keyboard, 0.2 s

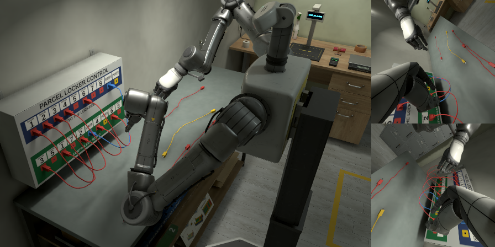R -81 722 1271, -33 89 31, -67 1 -74, 11, tips 15 31 135, 16 70 136, 6 47 80, -11 43 71. L -193 728 1054, -43 89 11, -24 1 -97, 9, tips 16 -32 134, 16 -69 135, 7 -47 80, -11 -44 71. Base. Camera 1028, 2 56 83, 100 -3 0

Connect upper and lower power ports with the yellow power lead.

R> d1 w2 x1 L> d1 r1 w2 B -3 -38 0.0
